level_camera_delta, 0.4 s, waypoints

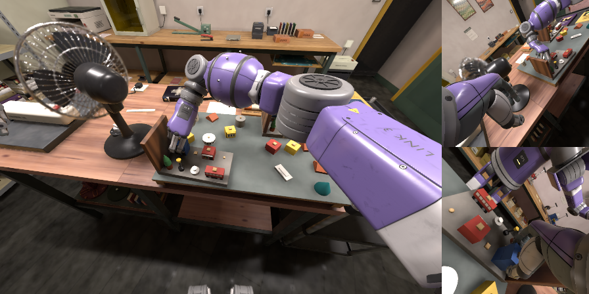R -135 354 330, -38 92 7, -20 -1 -98, 41, tips 13 17 124, 24 73 125, 6 74 125, -10 44 56. L -431 183 190, 0 100 0, -49 0 -87, 29, tips 15 -24 124, 24 -68 125, 6 -70 125, -10 -40 66. Base. Head 0 49. Camera 466, 0 75 66, 100 0 0

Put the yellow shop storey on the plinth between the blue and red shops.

R500493500500500500512t501495500i500507500m500507500r500498506 L500500500500500500499t500500500i500500500m500499500r500500500
